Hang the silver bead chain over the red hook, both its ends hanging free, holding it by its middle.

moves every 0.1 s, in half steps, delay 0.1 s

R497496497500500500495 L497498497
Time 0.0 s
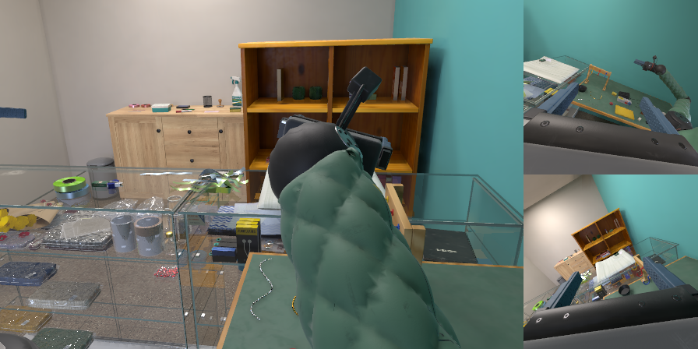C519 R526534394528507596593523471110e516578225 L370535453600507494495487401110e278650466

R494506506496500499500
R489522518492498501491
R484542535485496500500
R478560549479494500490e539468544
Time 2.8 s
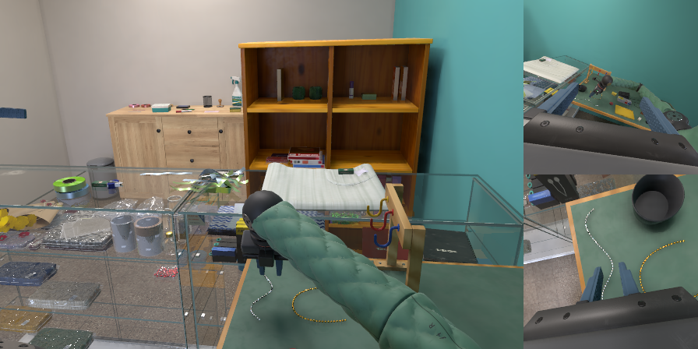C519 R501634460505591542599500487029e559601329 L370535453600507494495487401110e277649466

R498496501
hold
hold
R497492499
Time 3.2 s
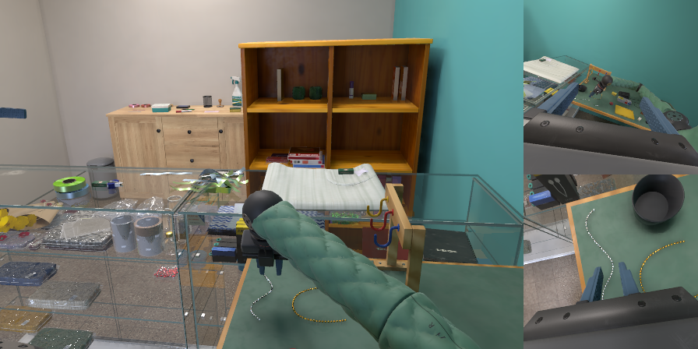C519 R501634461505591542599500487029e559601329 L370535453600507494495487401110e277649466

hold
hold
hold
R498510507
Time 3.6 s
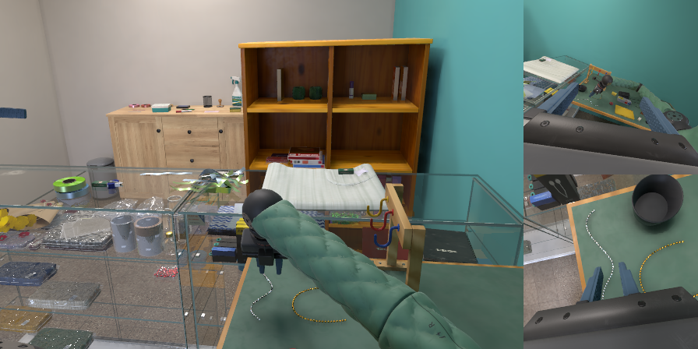C519 R501634461506591542599500487029e559601329 L370535453600507494495487401110e278649466

R497522518
R498532526
R498534528
R497536524
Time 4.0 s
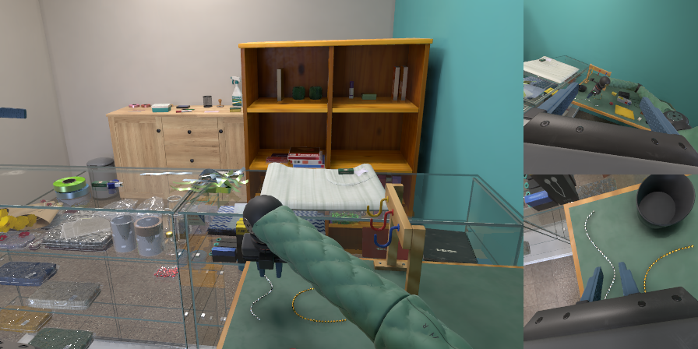C519 R501639465505591542599500487029e559604332 L370535453600507494495487401110e278649466

R498534520
R498526513
R500516506
hold
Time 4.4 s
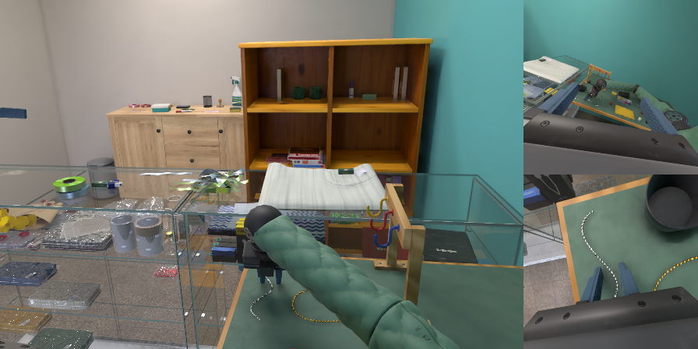C519 R501647469505591542599500487029e558608336 L370535453600507494495487401110e278649466

hold
hold
R497500499500500500471
hold
hold
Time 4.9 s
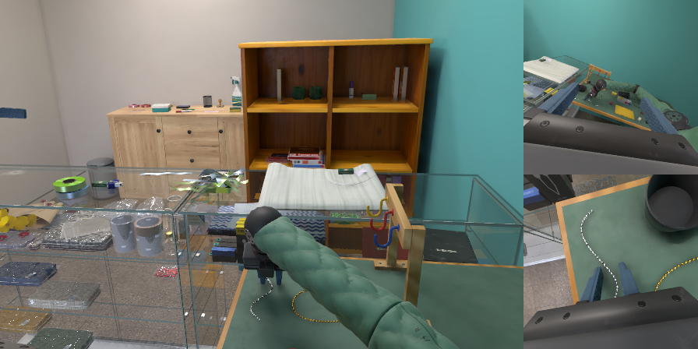C519 R501647469506591542599500487029e558608336 L370535453600507494495487401110e278649466

hold
hold
hold
hold
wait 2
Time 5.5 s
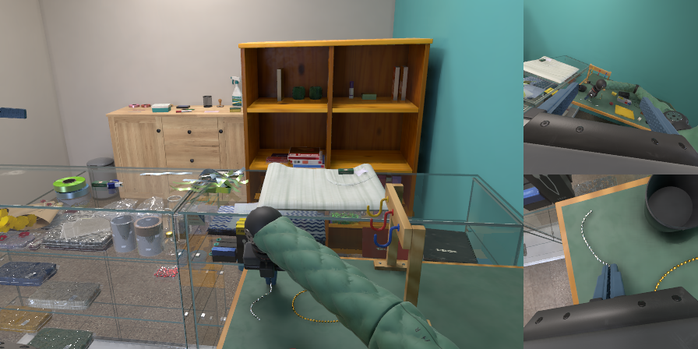C519 R501647469506591542599500487003e558608336 L370535453600507494495487401110e278649466

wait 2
R497492499499500498500
R497480499
R497464499498502494500
R497452499498502492500
R497438499495504491500
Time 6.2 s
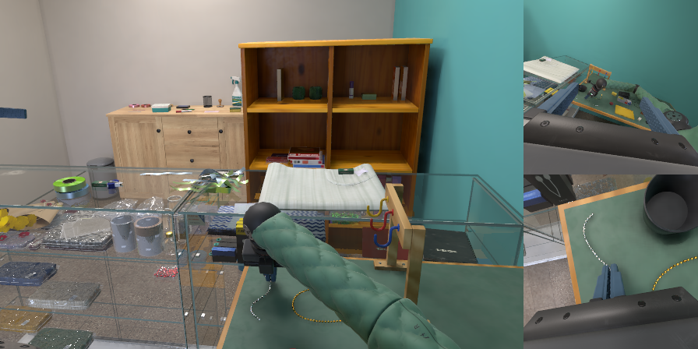C519 R501644469508591541599498486003e558608337 L370535453600507494495487401110e277649466

R497426499494504489500
R497416499494504487500
R497410499493504485500
R497408499493504483500
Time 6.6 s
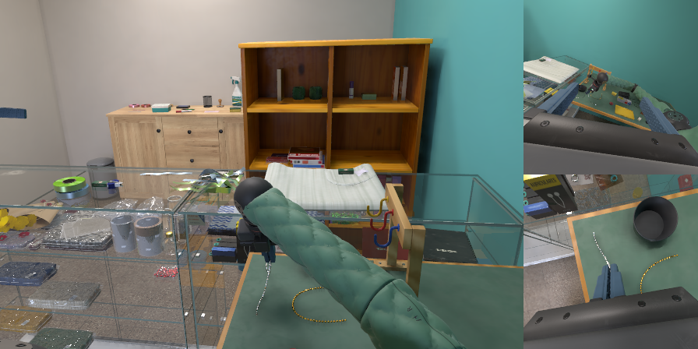C519 R501629469516591538598490484003e557606344 L370535453600507494495487401110e278649466

R502408499493504483500
R511408496491504484500e489478558
R521414493489506485500e492470549
R533430492486506488500e496458533
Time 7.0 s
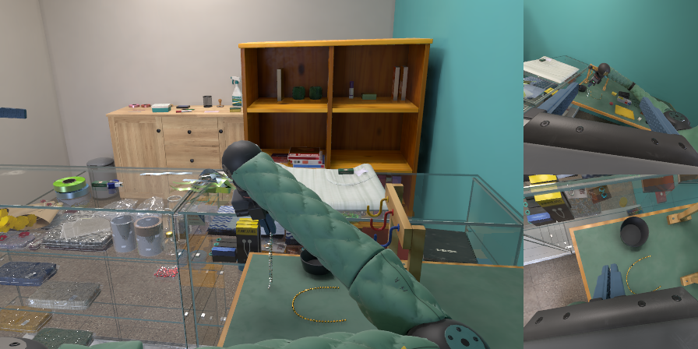C519 R502609469527591531596477482003e556603356 L370535453600507494495487401110e278649466

R545440490484506488500e499444517 L497498499
R557454488482506491500e503440501
R567470485481506493500e505448494
R575482485479506494500e503456489 Le506508500
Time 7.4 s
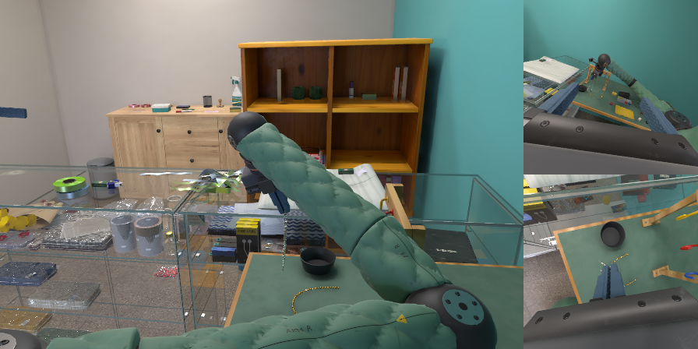C519 R512597468536591519593467481003e556591358 L370535453600507494495487401110e277649466

R575490485480504496500e503466489 Le506508498
R575496485480504498500e502470487
R572500483480506498500e499462492
R567498485482506497500e499460492
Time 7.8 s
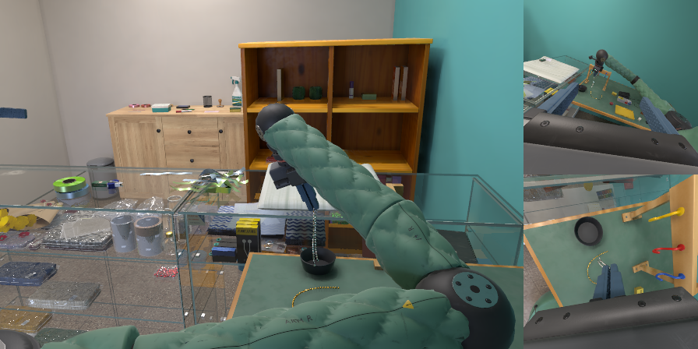C519 R529596465539592503591462484003e557582353 L370535453600507494495487401110e278649466

R559498487484504497500e498460494
R549498491487502498500e497466499
R539496492491502499500e497476503
R527496493493502498500e497484505
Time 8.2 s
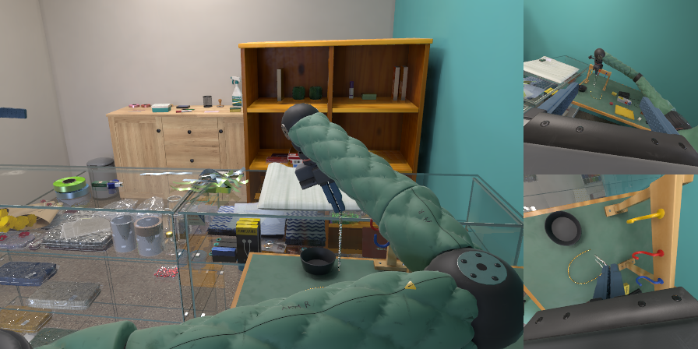C519 R543596462540591491590459485003e557574349 L370535453600507494495487401110e278649466

R517498495e497488509
R507496496497500499500
hold
hold
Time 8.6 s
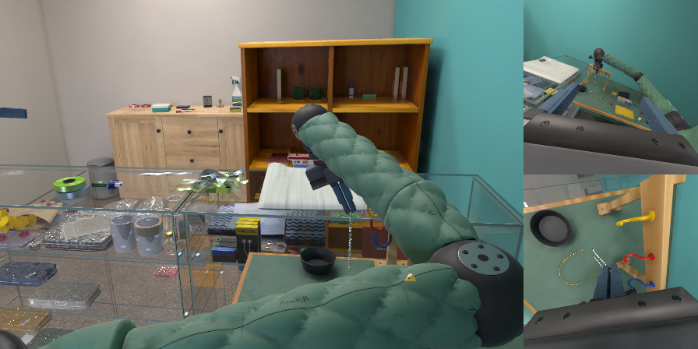C519 R547596461541590487590458486003e557571348 L370535453600507494495487401110e278649466

hold
hold
hold
R495496497
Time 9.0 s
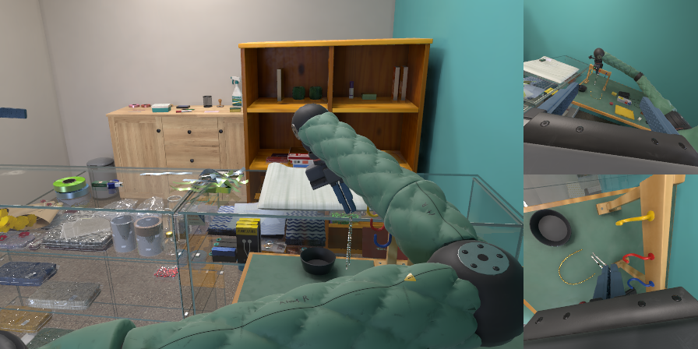C519 R547596461541590487590458486003e557571348 L370535453600507494495487401110e278649466

hold
hold
hold
hold
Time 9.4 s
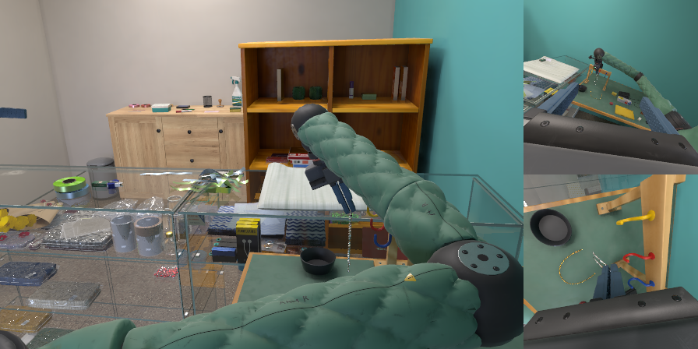C519 R547596461541590487590458486003e557571348 L370535453600507494495487401110e278649466

hold
hold
hold
hold
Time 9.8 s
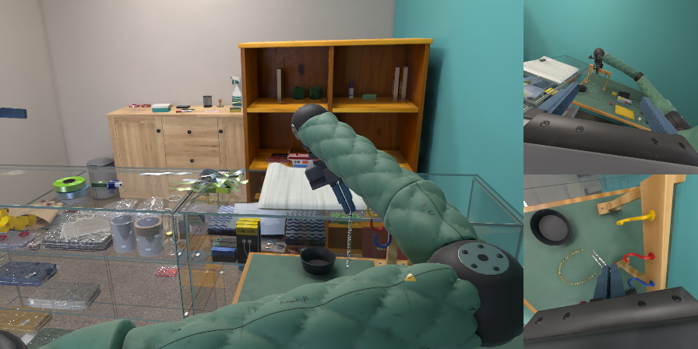C519 R547596461541590487590458486003e557571348 L370535453600507494495487401110e278649466

hold
hold
hold
hold
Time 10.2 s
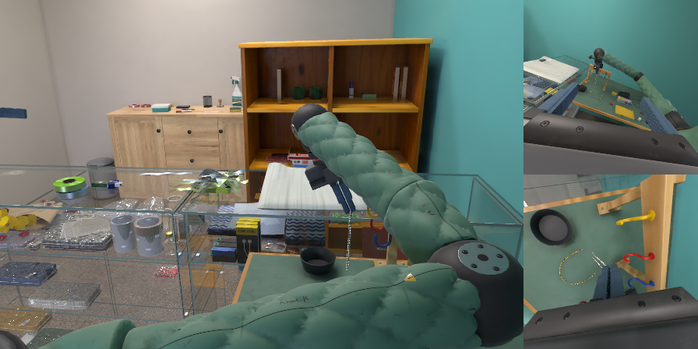C519 R547596461541590487590458486003e557571348 L370535453600507494495487401110e278649466

hold
hold
hold
hold
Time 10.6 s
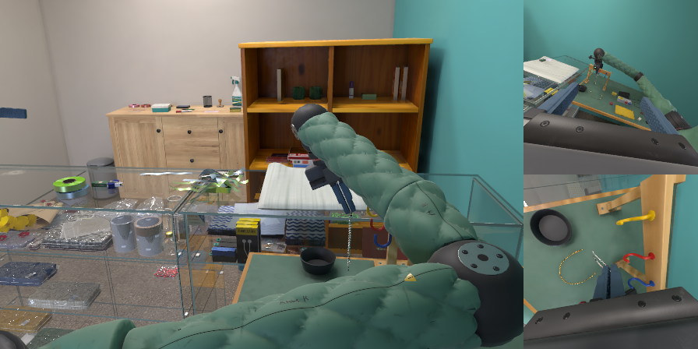C519 R547596461541590487590458486003e557571348 L370535453600507494495487401110e278649466

hold
hold
hold
hold
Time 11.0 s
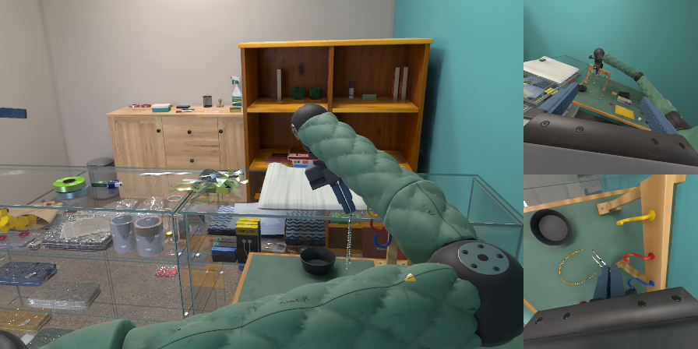C519 R547596461541590487590458486003e557571348 L370535453600507494495487401110e278649466

hold
hold
hold
hold
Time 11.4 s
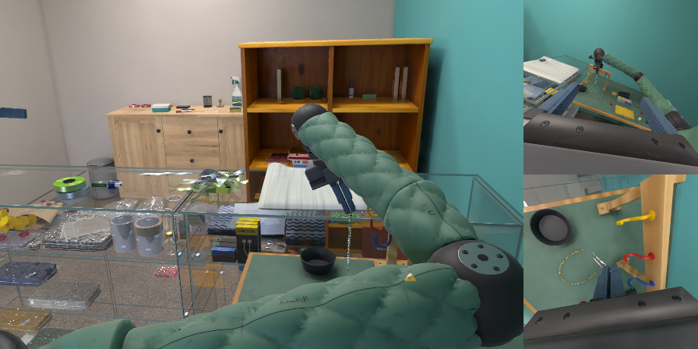C519 R547596461541590487590458486003e557571348 L370535453600507494495487401110e278649466

hold
hold
hold
hold
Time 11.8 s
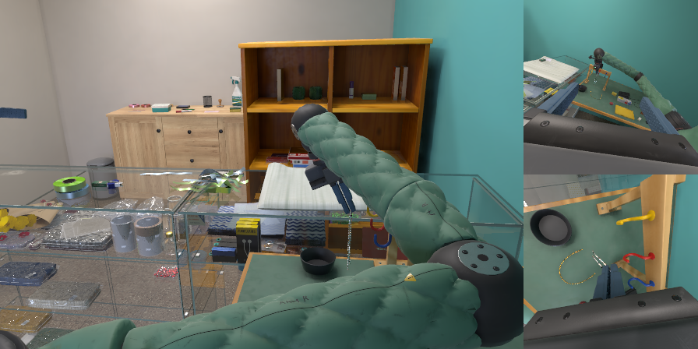C519 R547596461541590487590458486003e557571348 L370535453600507494495487401110e278649466

hold
hold
hold
hold
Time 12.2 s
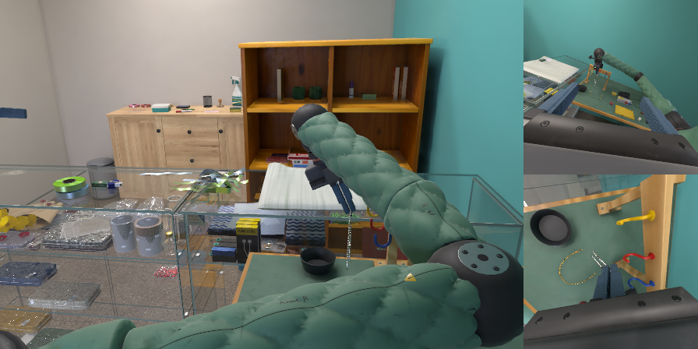C519 R547596461541590487590458486003e557571348 L370535453600507494495487401110e278649466

hold
hold
hold
hold
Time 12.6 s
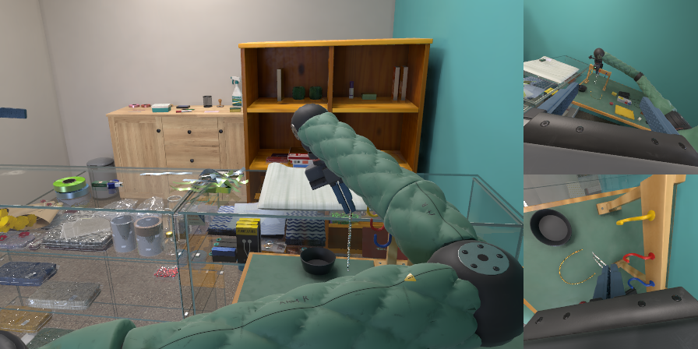C519 R547596461541590487590458486003e557571348 L370535453600507494495487401110e278649466

hold
hold
hold
hold
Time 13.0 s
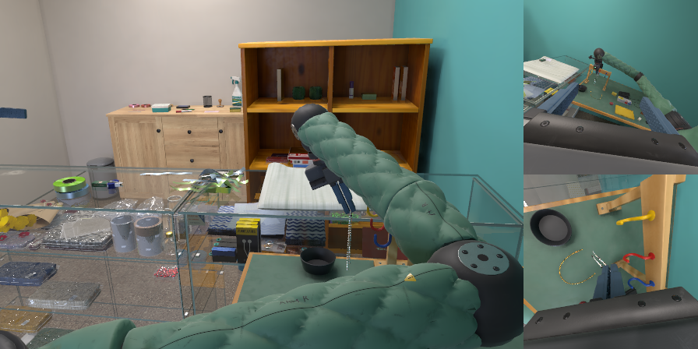C519 R547596461541590487590458486003e557571348 L370535453600507494495487401110e278649466

hold
hold
hold
hold
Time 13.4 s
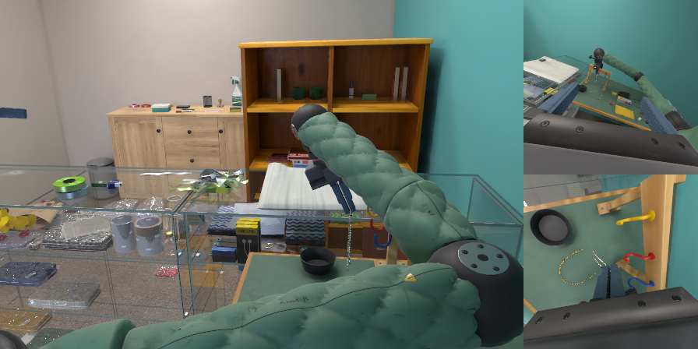C519 R547596461541590487590458486003e557571348 L370535453600507494495487401110e278649466

hold
hold
hold
hold
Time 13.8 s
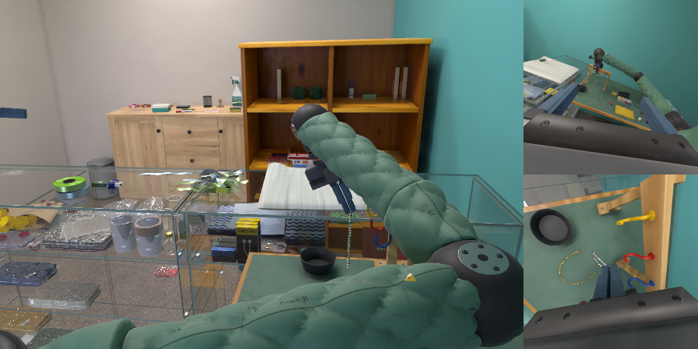C519 R547596461541590487590458486003e557571348 L370535453600507494495487401110e278649466

hold
hold
hold
hold
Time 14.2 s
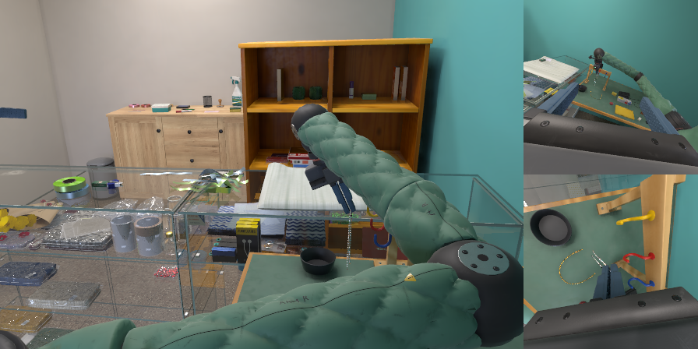C519 R547596461541590487590458486003e557571348 L370535453600507494495487401110e278649466

hold
hold
hold
hold
hold
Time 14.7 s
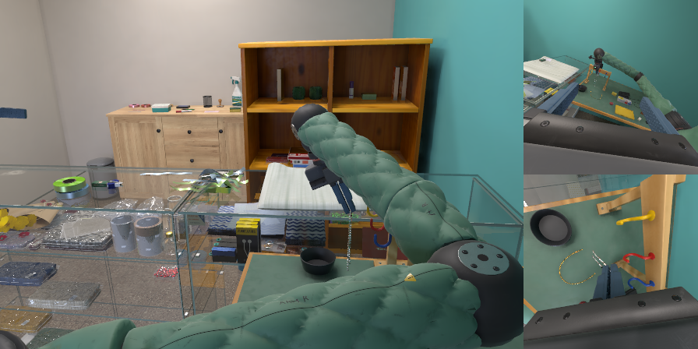C519 R547596461541590487590458486003e557571348 L370535453600507494495487401110e278649466

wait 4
R508496498
R520496496
R527498493
R529498493
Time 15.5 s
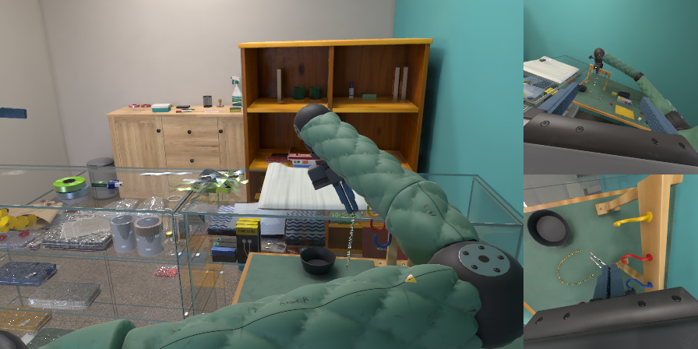C519 R549596461541590487590458486003e557571348 L370535453600507494495487401110e278649466

R530498495
R528496495
R528496495
R526500496
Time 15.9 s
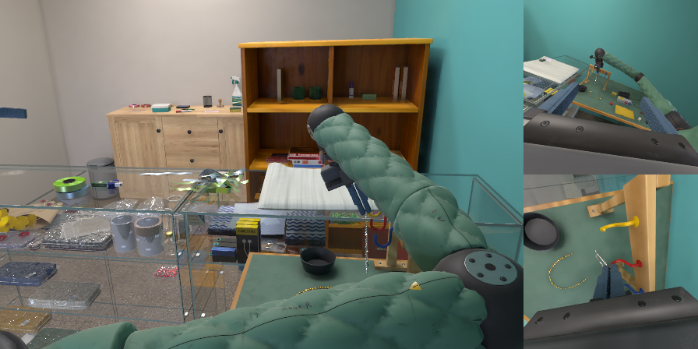C519 R556597460540590487590458486003e558572346 L370535453600507494495487401110e278649466

R521504500
R516508503
R508512504
R503516501
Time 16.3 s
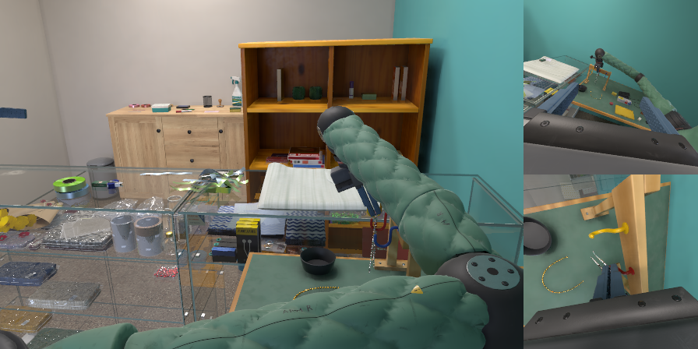C519 R562598461541590487590458486003e558573345 L370535453600507494495487401110e278649466

R499518498
R497520497
R497518497
R497516499e499498509
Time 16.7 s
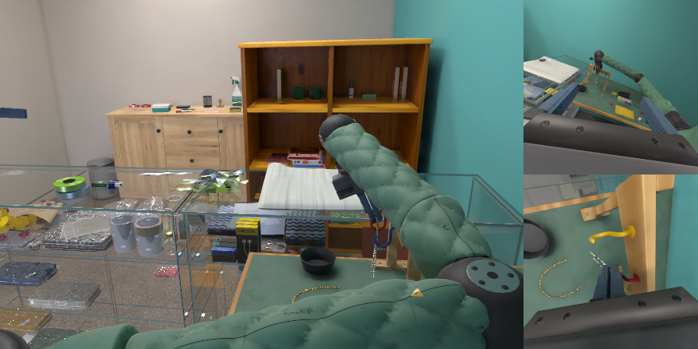C519 R562603461541590487590458486003e558575344 L370535453600507494495487401110e278649466

R497508499
hold
hold
hold
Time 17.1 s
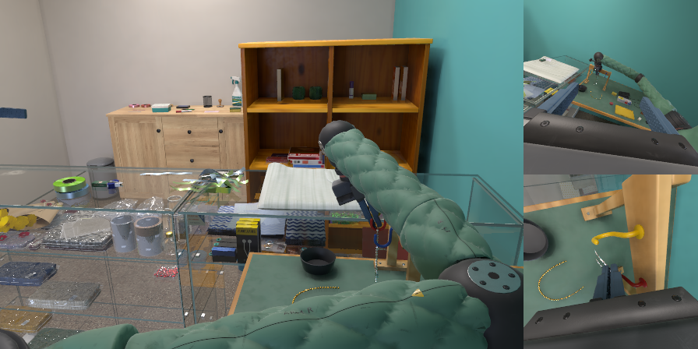C519 R562606461541590487590458486003e558574344 L370535453600507494495487401110e278649466

hold
hold
hold
hold
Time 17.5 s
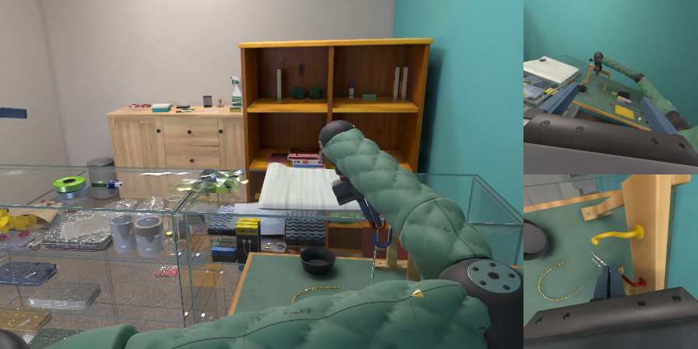C519 R562606461541590487590458486003e558574344 L370535453600507494495487401110e278649466

hold
hold
hold
hold
